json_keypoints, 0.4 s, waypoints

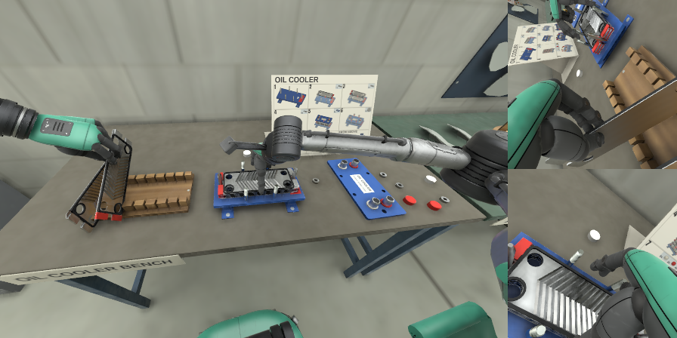R 472 -127 934, 0 5 -100, 99 -11 0, 96, tips 15 -9 124, 24 103 125, 6 103 125, -10 41 65, -22 39 59. L 549 252 999, 40 -9 -91, 13 99 -5, 0, tips 15 -39 125, 24 -53 126, 6 -53 125, -10 -42 56, -22 -42 51. Base. Head -14 37. Camera 140 -21 1296, 69 -19 -70, -24 -97 3
{"right": {"points": [471.5, -133.7, 1054.2, 414.5, -120.6, 934.4, 529.7, -133.7, 934.2], "thumb": [14.6, -9.4, 123.6], "index": [24.0, 102.6, 125.4], "middle": [6.0, 103.3, 125.5], "ring": [-9.9, 40.7, 65.5], "little": [-21.6, 39.4, 59.2]}, "left": {"points": [501.3, 263.8, 1108.2, 550.1, 262.3, 998.1, 547.6, 242.5, 999.1], "thumb": [14.7, -39.5, 124.5], "index": [23.6, -53.3, 125.7], "middle": [6.0, -53.3, 125.2], "ring": [-9.7, -42.0, 56.1], "little": [-21.9, -41.8, 51.1]}, "base": [0.0, 0.0, 0.000], "head": [-0.243, 0.648]}

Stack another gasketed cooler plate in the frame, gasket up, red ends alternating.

{"right": {"points": [493.2, -129.0, 1127.5, 425.8, -87.5, 1020.2, 539.3, -105.5, 1004.7], "thumb": [14.7, -9.5, 123.6], "index": [24.0, 102.8, 125.3], "middle": [6.0, 102.9, 125.4], "ring": [-10.0, 40.7, 65.9], "little": [-21.5, 38.8, 59.4]}, "left": {"points": [453.5, 267.7, 1142.2, 534.1, 262.1, 1052.8, 531.1, 242.4, 1053.6], "thumb": [16.8, -57.2, 118.0], "index": [21.4, -43.5, 121.8], "middle": [5.2, -44.8, 121.1], "ring": [-9.8, -41.5, 56.2], "little": [-21.4, -41.1, 51.7]}, "base": [0.0, -0.1, 0.000], "head": [-0.242, 0.649]}
